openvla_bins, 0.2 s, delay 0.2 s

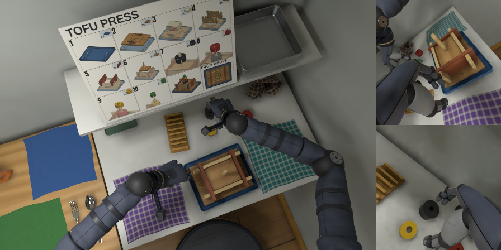R 108 -34 1138, -1 30 95, -34 -90 28, 76, tips 15 1 124, 24 92 125, 6 93 125, -10 40 66, -22 39 60. L -38 194 1005, -1 30 96, -90 42 -14, 26, tips 15 -27 124, 24 -67 126, 7 -67 125, -10 -40 66, -22 -39 59. Base. Camera 1180, 1 -30 -96

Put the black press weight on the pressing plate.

126 120 141 128 128 128 202 128 128 128 128 128 128 128 128 128 128 128 128 128 128 128 128 128 128 128 128 128 67 128 128 128 128 128 128 128 128 128 128 128 128 128 128 128 128 128 128
